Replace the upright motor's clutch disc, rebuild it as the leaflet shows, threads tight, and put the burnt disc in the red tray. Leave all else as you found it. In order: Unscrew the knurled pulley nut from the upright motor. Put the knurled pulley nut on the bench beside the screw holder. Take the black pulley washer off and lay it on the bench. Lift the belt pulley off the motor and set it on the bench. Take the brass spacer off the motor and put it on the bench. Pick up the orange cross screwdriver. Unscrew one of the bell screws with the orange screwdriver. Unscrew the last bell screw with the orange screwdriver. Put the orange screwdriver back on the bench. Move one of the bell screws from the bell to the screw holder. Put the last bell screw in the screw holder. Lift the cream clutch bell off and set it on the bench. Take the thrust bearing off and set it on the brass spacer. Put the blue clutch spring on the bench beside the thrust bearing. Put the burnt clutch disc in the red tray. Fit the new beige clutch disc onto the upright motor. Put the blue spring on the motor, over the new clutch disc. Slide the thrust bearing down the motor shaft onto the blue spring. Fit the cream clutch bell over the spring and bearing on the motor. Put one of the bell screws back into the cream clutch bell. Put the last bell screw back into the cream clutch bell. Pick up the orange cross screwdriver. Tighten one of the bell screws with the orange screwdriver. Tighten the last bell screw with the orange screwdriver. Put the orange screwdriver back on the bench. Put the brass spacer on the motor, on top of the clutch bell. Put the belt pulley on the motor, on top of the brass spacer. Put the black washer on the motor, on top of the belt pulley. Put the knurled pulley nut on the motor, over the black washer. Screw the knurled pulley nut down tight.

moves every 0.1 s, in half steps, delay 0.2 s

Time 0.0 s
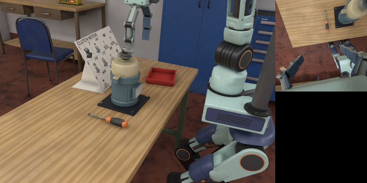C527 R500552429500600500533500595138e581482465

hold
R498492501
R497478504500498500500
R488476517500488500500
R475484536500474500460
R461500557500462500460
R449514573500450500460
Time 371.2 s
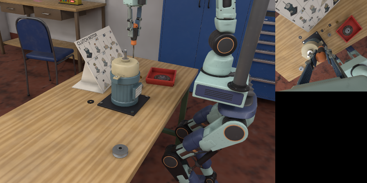C527 R495566531499600501577501564030e582482520

R501506502500574500500
R500506500500532500500
hold
hold
R500496500500504500500
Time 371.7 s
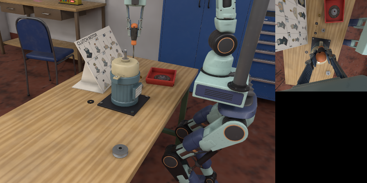C527 R496566531499600501600501498031e582482520

R500482500500500500500
R500446500
R500406500
R495398494502496499500
R488402484502490499500
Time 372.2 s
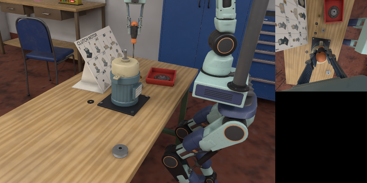C527 R496561531499600501600501498031e583482520

R472424460504478498500
R457460438508466498500
R442498421512456501500
R438522412511450504500
R437532410509450505500
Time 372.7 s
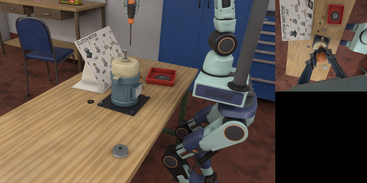C527 R490539523499600505599500514031e577483518

R435534411510450506500
R436534413510450506500
R439534414508450507500
R440542416506452508500
R443550419507454510500
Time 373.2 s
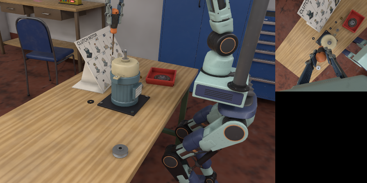C527 R473547499492599513582499557031e563487512

R448564429504458509500
R454578438503464507500
R465594455503474505500
R478602468501482506500
R490608485500490504500
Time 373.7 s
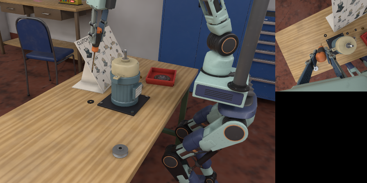C527 R458562478479597514553499585031e553493505

R497612495498496501500
R500614500
R502608504
R502592504
R501576502
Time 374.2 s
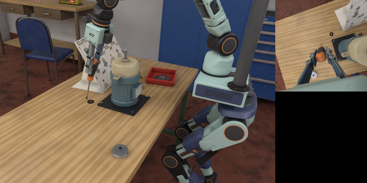C527 R455592473476596512545500590031e547498502

R500550500
R504532498
R513518494499500498500
R524516491498500496500
R533520486497500493500
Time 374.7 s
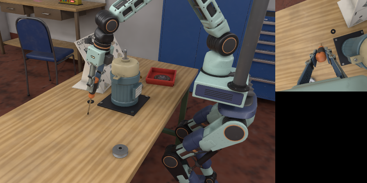C527 R455610473476596512545500589031e542502499

R537524484497500488500
R534526484497500488500
R533528486497500490500
R541540483497502488500
R553556477495502485500
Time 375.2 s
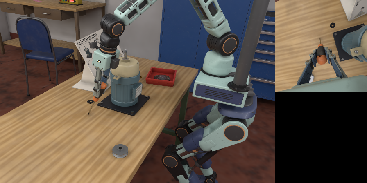C527 R463613469479597509544501590031e544501499

R554568474492500484500
R548570475491500486500
R540572481492500484500
R531568485493500486500
R518556491493500490500
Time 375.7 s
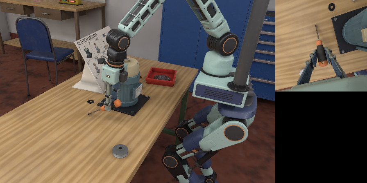C527 R475628464490599505545500589031e540504497

R511542495494500492500
R507532497497500493500
R504526498497500495500
R502516499
hold
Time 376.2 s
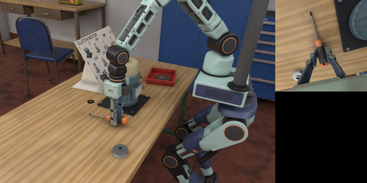C527 R480642461499600500545500590031e533511496

hold
R500500500500498500519
hold
R500500500
hold
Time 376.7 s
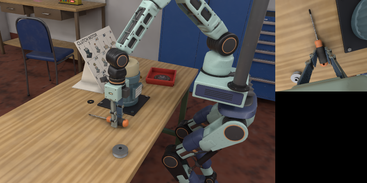C527 R481644461499600500544500590035e532512496

R500498500
R500484500
R500464500
R500434500
R500410500
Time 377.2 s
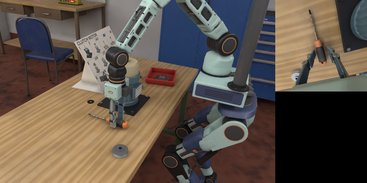C527 R481642461500600500544500590050e533512497

R501396502
R500392504
R502394513
R504394518
R506394526
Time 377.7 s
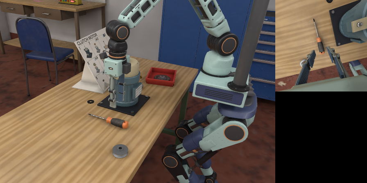C527 R481616462499600500544501590050e543501501

R508398536
R510406548
R512410561
R515422573
R517432583501498497489
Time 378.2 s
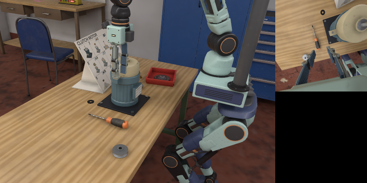C527 R483588472499600500544501590050e557491509

R518448589
R520458597
R523472602
R522480607
R522490605
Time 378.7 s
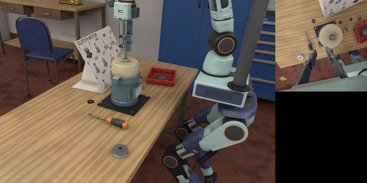C527 R488573496500600500543501590039e570485516

R522498607
R523506609
R522510607502498499500
R522512605
R522514607
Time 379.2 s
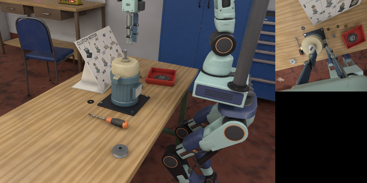C527 R494572525500600499543501590039e579482521

R522518607
R523526602
R522536601
R521544599
R520554592501498502500
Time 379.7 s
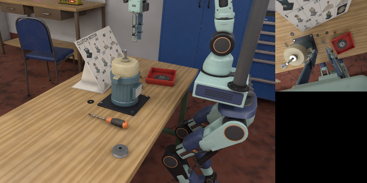C527 R500577554500600500542500591039e579483525

R518566584
R517576572
R514584562502500499500
R512592552
R509598542
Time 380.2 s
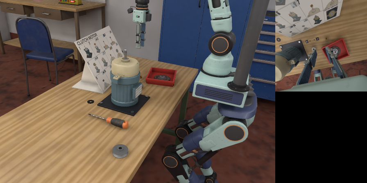C527 R505595577500600499541501591039e571485533

R506602531
R503604521
R503604512
R503598505
R501572502
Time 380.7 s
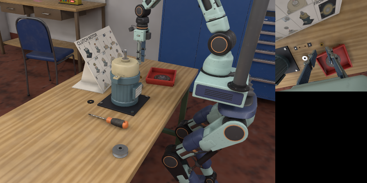C527 R506623587500600499541500591039e558493544

R499546498
R499520498
hold
R500500500
hold
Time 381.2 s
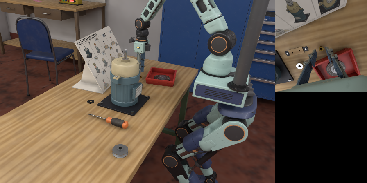C527 R506637587500600500541500591039e550500550

R500502500
R500510500
R500522500
R500530500
R502532499
R502524499
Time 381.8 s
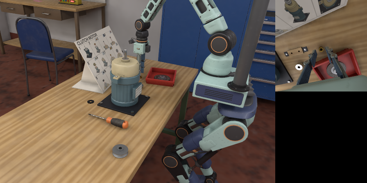C527 R506639587500600500541500591039e549502551

R500512500
R500504500
R500502500
R500500500500500500461
hold
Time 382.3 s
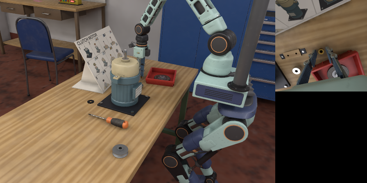C527 R507645587500600500541500591039e547504553

hold
hold
hold
hold
hold
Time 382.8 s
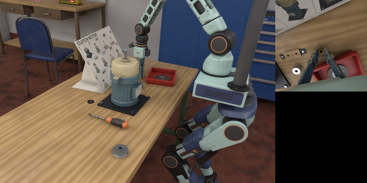C527 R507645587500600500541500591022e547504553

hold
R500486500
R499466498
R499436494
R498414486
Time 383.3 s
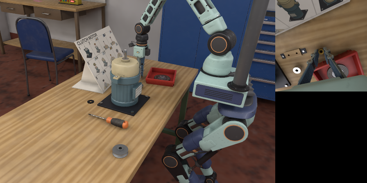C527 R506643587500600500541500591022e547504553

R492404470
R486406458
R484414443
R481424432
R479432424
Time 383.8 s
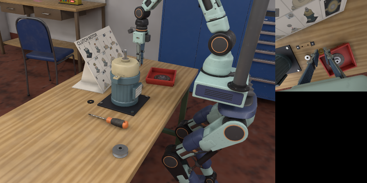C527 R505619579500600501541500591022e558493542

R476436418
R477440416
R478440417
R475438416
R475438416
